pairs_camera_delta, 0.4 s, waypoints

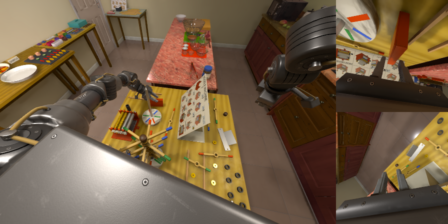R 392 -46 454, 42 28 86, -60 80 3, 26. L -93 -107 905, 71 42 57, 1 -81 59, 36. Base. Head 22 54. Camera 759, 0 -59 -81

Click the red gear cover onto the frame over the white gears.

R: position x=+0 y=+0 z=+0 | L: position x=+1 y=-1 z=-1 grip=-36 | base forward=+0 left=+0 turn_left=+0.0 | head pan=-0.1 tilt=+0.0
